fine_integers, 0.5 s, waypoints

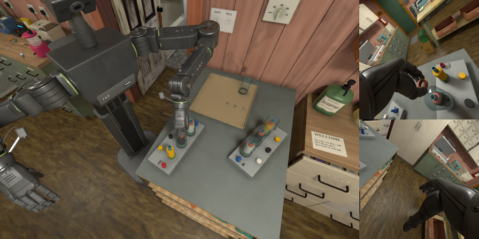R 324 -383 1173, 0 0 -100, 100 0 0, 81, tips 13 -10 103, 18 89 104, 3 90 105, -11 90 102, -24 88 86. L 434 53 1054, 0 1 -100, -64 76 1, 18, tips 12 -22 104, 20 -52 106, 5 -53 105, -9 -36 47, -19 -35 43. Base. Camera 697 -198 1651, -41 41 -81, 75 67 -4
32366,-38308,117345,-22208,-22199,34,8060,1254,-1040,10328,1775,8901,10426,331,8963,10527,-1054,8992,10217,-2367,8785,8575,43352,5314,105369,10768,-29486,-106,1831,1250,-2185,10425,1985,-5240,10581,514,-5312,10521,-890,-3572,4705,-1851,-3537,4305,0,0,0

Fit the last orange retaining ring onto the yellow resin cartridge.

32363,-38362,117325,-22208,-22206,19,8060,1252,-1034,10329,1776,8898,10428,330,8961,10528,-1056,8989,10218,-2367,8784,8577,43370,-1045,103249,8110,-30347,56,376,1433,-3593,10030,1818,-4266,10277,497,-4566,10194,-908,-3598,4695,-1821,-3538,4307,6,2,-2
